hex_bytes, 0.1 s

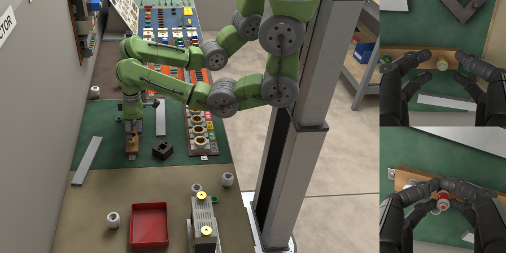R -189 858 1145, 0 100 0, 37 0 -93, 0, tips 18 -9 143, 18 4 142, -18 16 146, -18 -16 146. L -176 843 966, 0 100 0, 8 0 -100, 31, tips 19 24 146, 18 -23 147, -18 -24 147, -18 24 147. Base. Camera 927, 1 64 77, 100 -2 0

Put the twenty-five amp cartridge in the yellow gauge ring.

89D82B75E8007FD84CE4E8007C281F800862828800863831800798831800800800800800800BFD800800800800800800800800800800800800800800800
